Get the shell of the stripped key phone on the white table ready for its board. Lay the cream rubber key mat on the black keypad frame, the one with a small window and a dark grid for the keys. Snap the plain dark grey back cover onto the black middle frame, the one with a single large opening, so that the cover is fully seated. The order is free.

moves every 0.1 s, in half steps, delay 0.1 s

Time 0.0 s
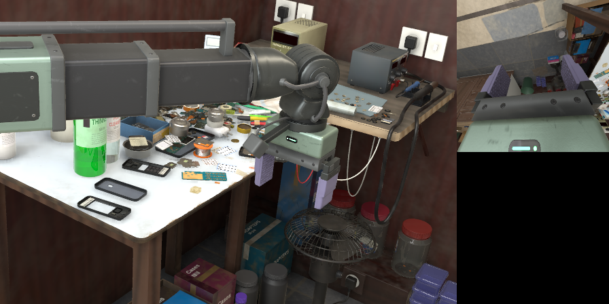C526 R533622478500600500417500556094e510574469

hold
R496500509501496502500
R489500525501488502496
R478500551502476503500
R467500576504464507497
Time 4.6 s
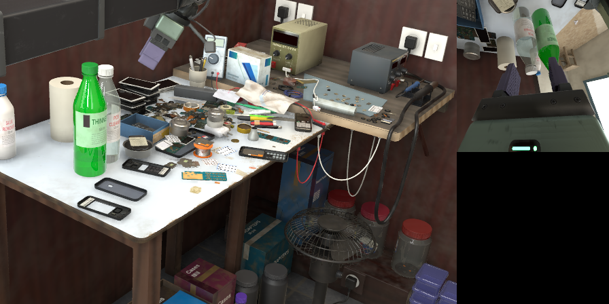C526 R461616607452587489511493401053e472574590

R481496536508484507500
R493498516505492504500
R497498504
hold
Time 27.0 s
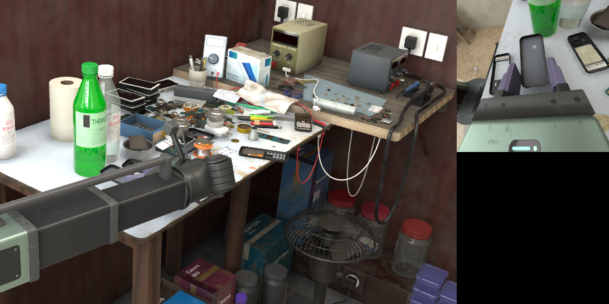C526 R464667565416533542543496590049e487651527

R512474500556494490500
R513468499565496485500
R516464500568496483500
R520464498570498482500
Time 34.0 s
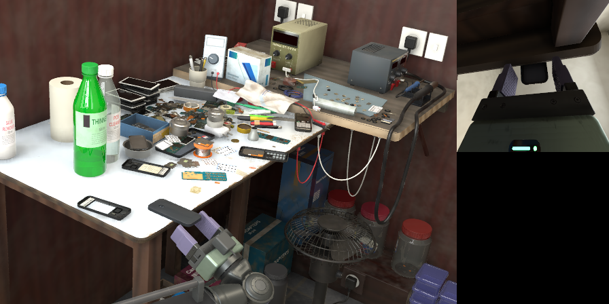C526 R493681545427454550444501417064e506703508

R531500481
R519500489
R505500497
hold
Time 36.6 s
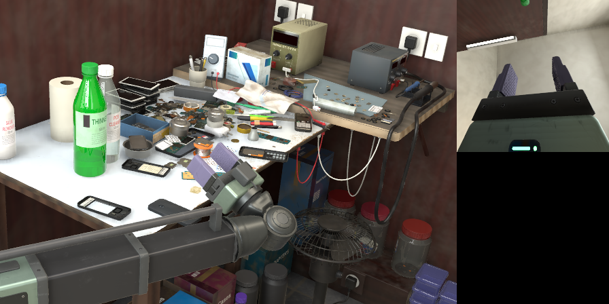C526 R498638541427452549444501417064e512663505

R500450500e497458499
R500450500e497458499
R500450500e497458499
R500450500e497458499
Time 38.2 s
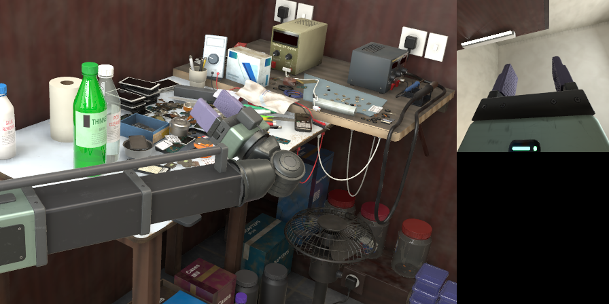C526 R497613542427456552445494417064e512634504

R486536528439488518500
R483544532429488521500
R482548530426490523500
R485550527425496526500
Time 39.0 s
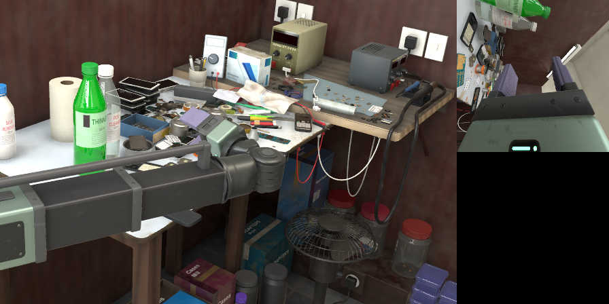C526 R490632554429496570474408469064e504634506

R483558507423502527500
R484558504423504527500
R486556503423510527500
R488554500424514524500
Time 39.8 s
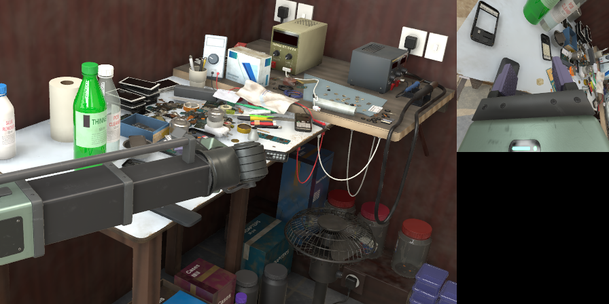C526 R484656554432545558520435574064e498634511

R499548487430532514500
R501544486433534512500
R503538485440534508500
R502528487456528506500
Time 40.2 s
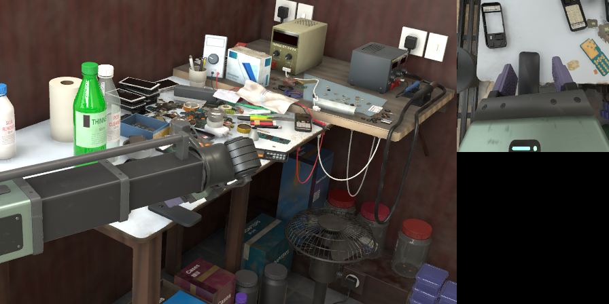C526 R484666552439565545546483587064e494634514

R501516493471518502500
R501510497487508501500
hold
hold
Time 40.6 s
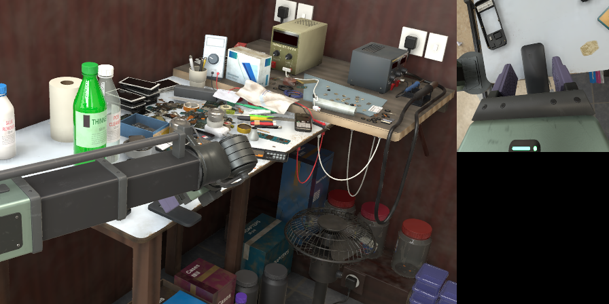C526 R485669550443572539557500582064e493634516

R498506501498500497500
R497512502495498491500
R496518505492498486500
R496520505491500484500
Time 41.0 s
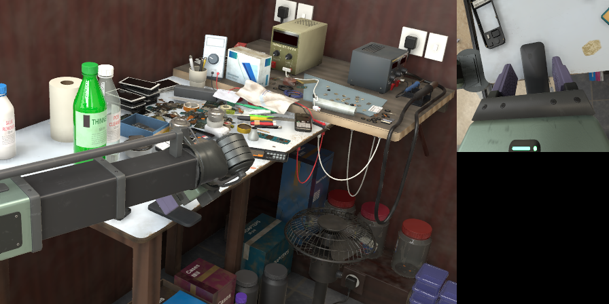C526 R484671550446576536556500583064e492634517

R495518503490500485500
R497516502490500487500
R498510501495500491500
R498506501497500495500
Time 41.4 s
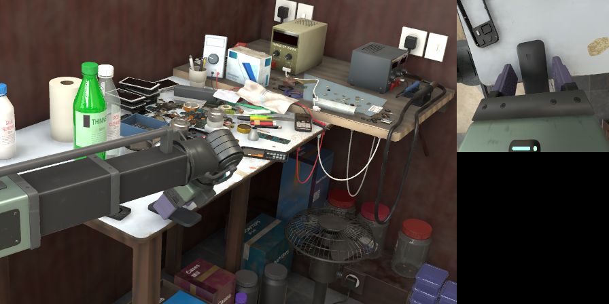C526 R483675551454583531556500583064e487634519

hold
R500502500
R500500500500500500460
R500500500500500500460
R500500500500500500460
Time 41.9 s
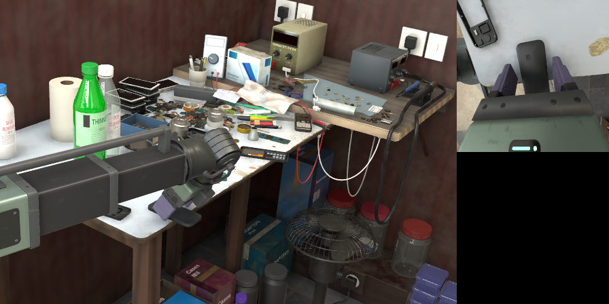C526 R483675551455584530556500583064e486634520

R500500500500500500460
R500500500500500500460
R500500500500500500490
R500500500500500500490
R498496501503500505490
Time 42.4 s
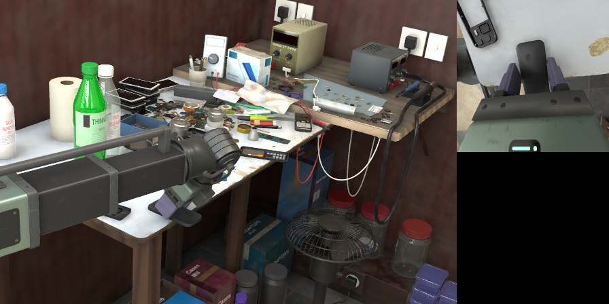C526 R483675551455584530556500583049e486634520

R495488503509500511500
R485478510512500518500
R475470516515500524500
R473470517513500520500
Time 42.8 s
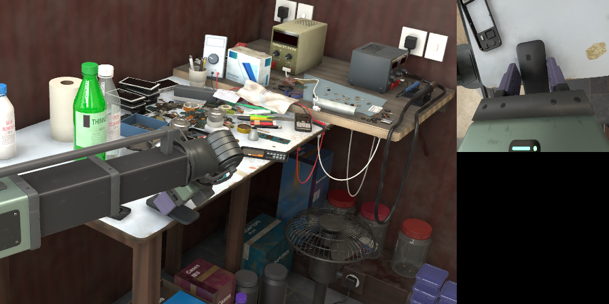C526 R481673552449579535556500583049e487634519

R478476514510500515500
R489488509506500510500
R497496502
hold
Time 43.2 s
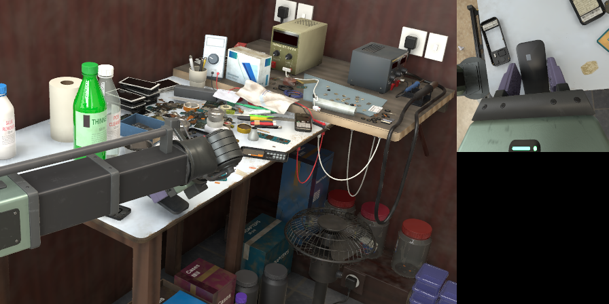C526 R477668555440569540556500583049e487634519

hold
hold
R500490500e498488501
R500474500e498472501
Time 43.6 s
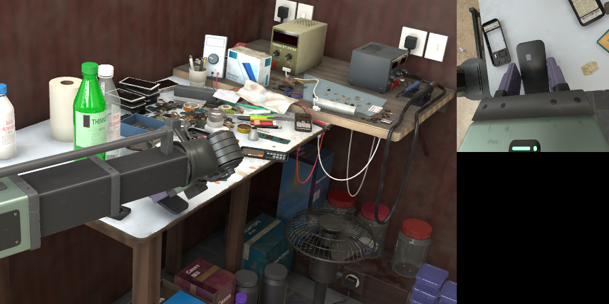C526 R477668555440569541556500583049e487634519

R500458500e500462500
R500448500e502458499
R500444500e503456498
R500448500e502458499
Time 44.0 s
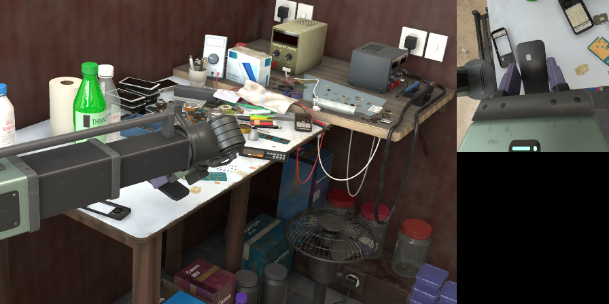C526 R477658555439568541556500583049e487627519

R500452500e500458500
R500464500e497458502
R500482500e497476502
R500496500
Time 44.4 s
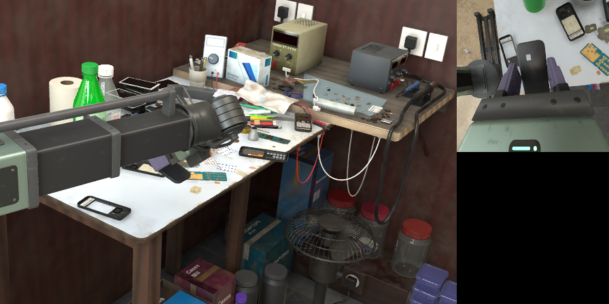C526 R477650555440569541556500583049e487617519

hold
hold
hold
R494506497502492492500
R485512494503482485500
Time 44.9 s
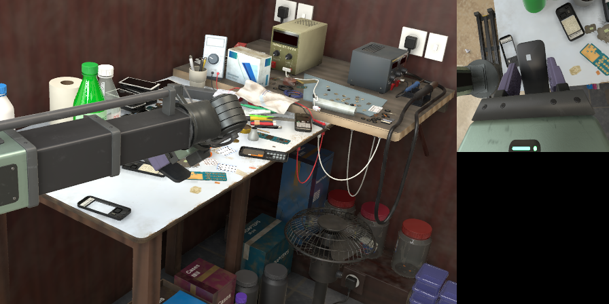C526 R477650555440569541556500583049e487616519

R474518489505472476500
R466526484506462469500
R462528480507452467500
R463528479506448465500
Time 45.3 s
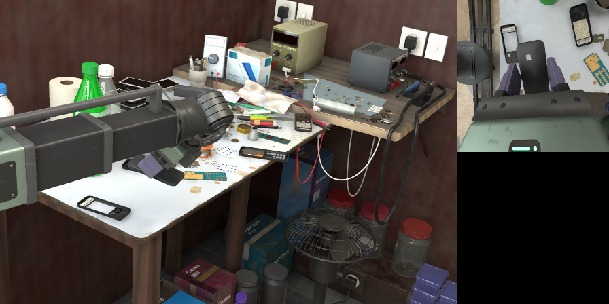C526 R471654553445577532536488592049e480616521

R465526478507446467500
R466524480505444468500
R469522481501442470500
R471518482501440472500
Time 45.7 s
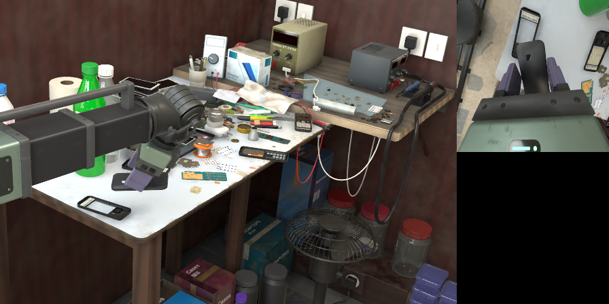C526 R463659548457589515491479597049e467616523

R473516481500440475500
R476514481498438476500
R478510485496438477500
R479506487495438478500
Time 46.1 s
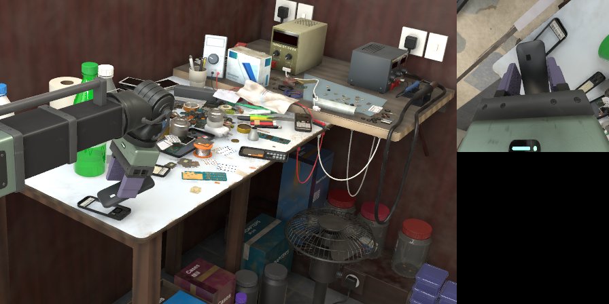C526 R457663544474596498444486581049e455616525

R481504486491436480500
R483502489489434481500
R483498491489436483500
R484494493487436484500
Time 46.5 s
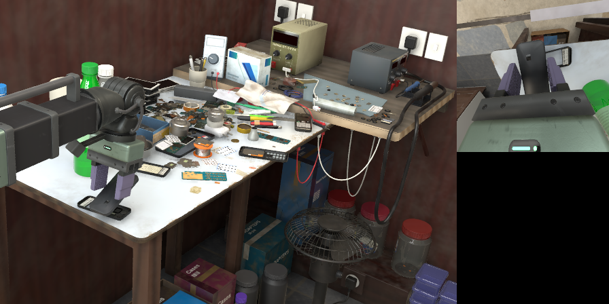C526 R453664541494599484410502544049e443616528

R486492496482436485500
R486490499481436486500
R485488502479436487500
R487484505477438488500
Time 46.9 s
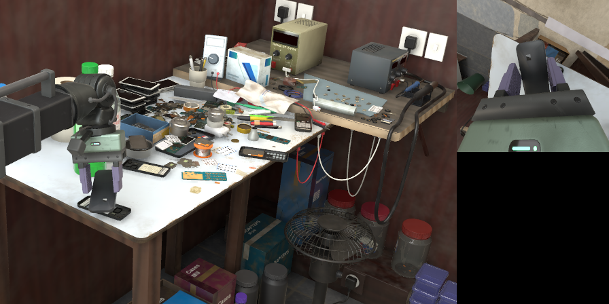C526 R450662540516595474401515494049e431616530

R486482508474438487500
R487478510473440488500
R486476512470440487500
R485474515468442488500
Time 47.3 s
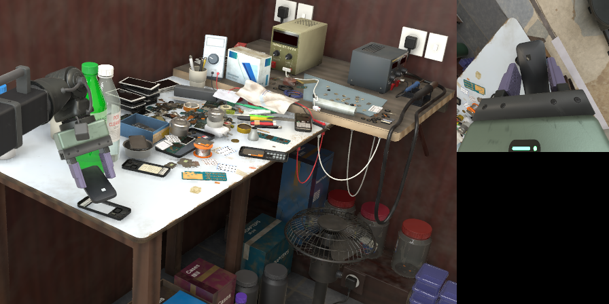C526 R447658542539587470418518446049e419616533

R483472519468446488500
R485472518468452488500
R487478514475464491500
R491486509485478494500
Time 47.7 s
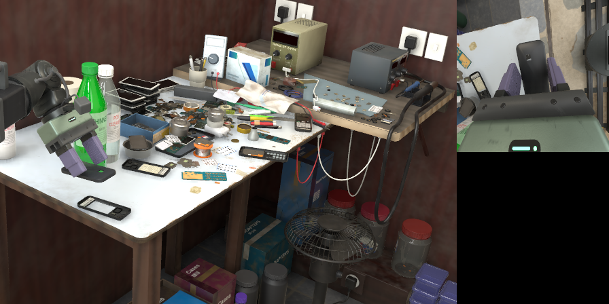C526 R443653545559575470450506414049e408616536

R496492505494490497500
hold
hold
hold
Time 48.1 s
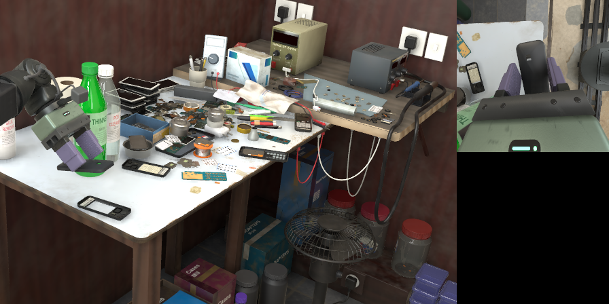C526 R442651547565571471459501409049e405616536

R500510500e503508501
R500526500e503524501
R500542500e503538501
R500552500e504544500
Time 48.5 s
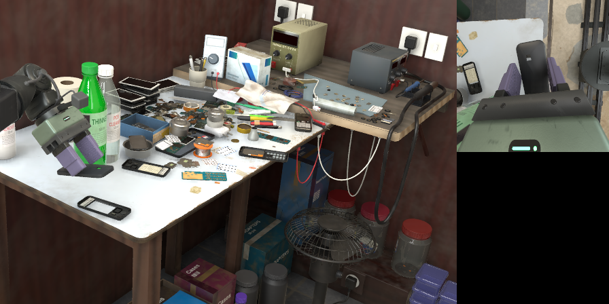C526 R442654547564571471459501409049e405619536

R500556500e504544500
R500552500e504542500
R500546500e500542500
R500534500e497538502
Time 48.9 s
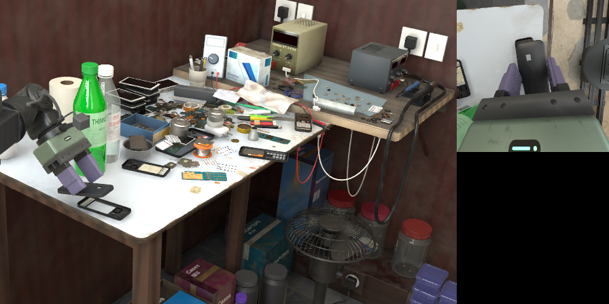C526 R442665547564572472459501409049e406629536

R500516500e498520501
hold
R500498500
hold
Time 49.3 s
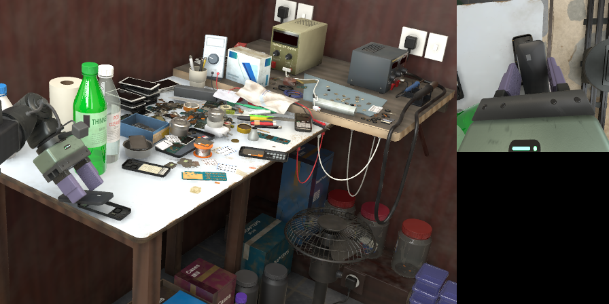C526 R442668547564571471459501409049e405634536

hold
R510504501503498501500
R522506502508498502500
R529506502512498500500
R530508504514498501500
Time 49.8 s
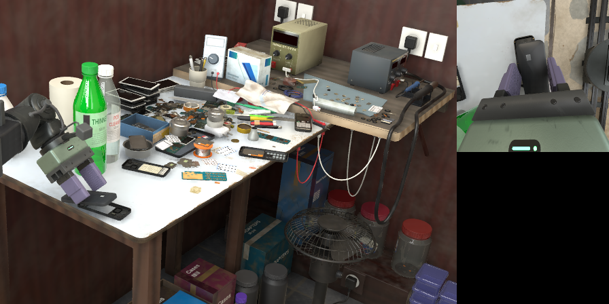C526 R444669547564572474459503409049e408634535

R522510502514498504500
R513510499510498506500
R506510499508500507500
R504512500507500508500
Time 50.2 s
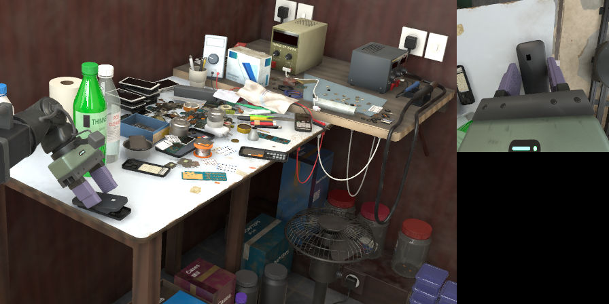C526 R449671547562576482460510409049e412634532

R502510499507500508500
R502508499506500506500
R503504498503500505500
R505502497
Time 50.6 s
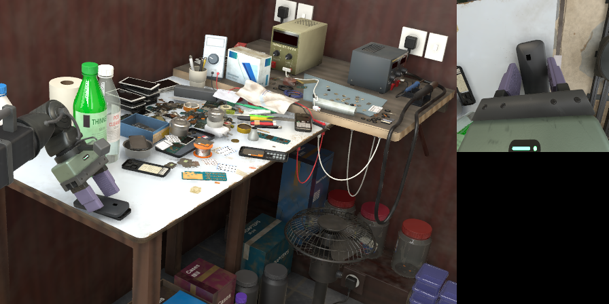C526 R450673547558580486460513409049e414634530

R505500497
R506498499
hold
R502500503
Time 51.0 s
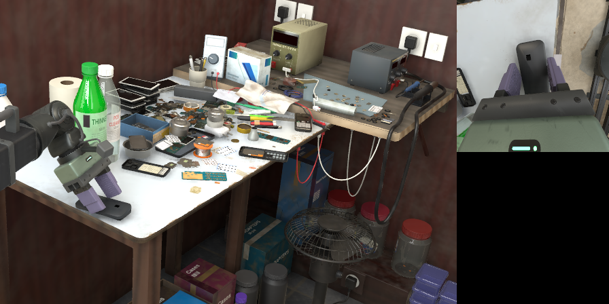C526 R451673547557581486459513409049e416634530

hold
R502502503
R502502503497500502500
R501504502494500506500
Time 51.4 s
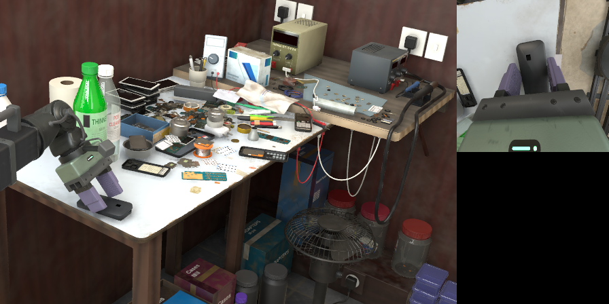C526 R452673547557581486459513409049e416634531

R500504500495500507500
R503504501495500507500
R503504501495500507500
R501504502494500506500
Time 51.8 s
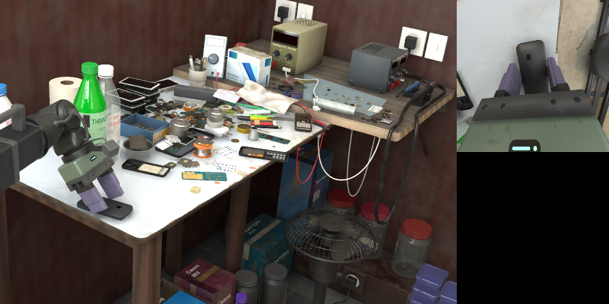C526 R452674548553583482459506409049e418634533

R501504502497500506500
R501504502498500505500
R502504499498500505500
R502506499499500507500
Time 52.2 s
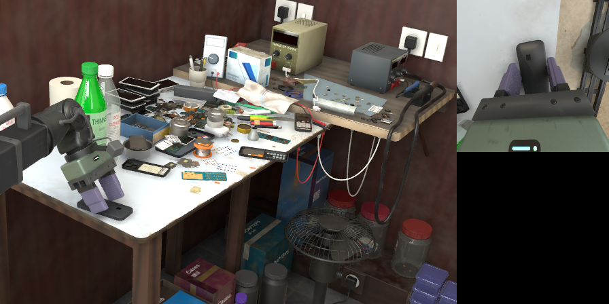C526 R452675548549584479459501409049e420634535

hold
hold
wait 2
R500498500499500498500
R500494500497500495500
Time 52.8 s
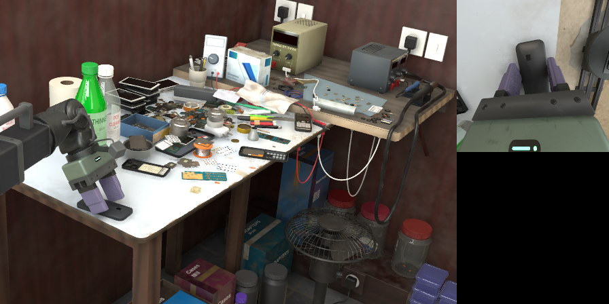C526 R452675548547586479459500409049e421634535

R498488501493500488500
R496482500491500484500
R494480501492500482500
R492478502493500483500
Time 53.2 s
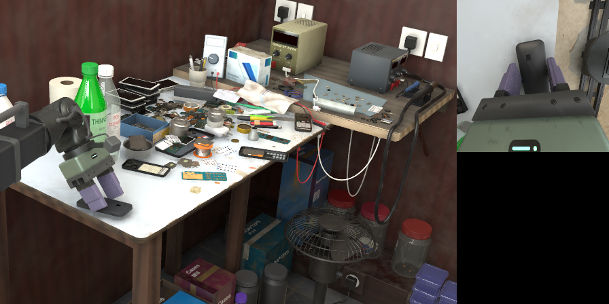C526 R451673548554581475459499409049e418634536

R485482506495500487500
R478486510497500490500
R480492509496500493500
R486496508
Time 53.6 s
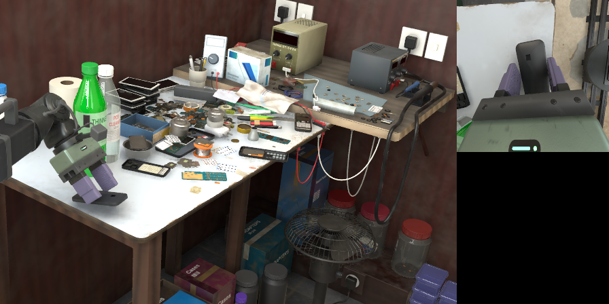C526 R448669549562573472459500409049e412634538

R493498504499500498500
hold
hold
hold
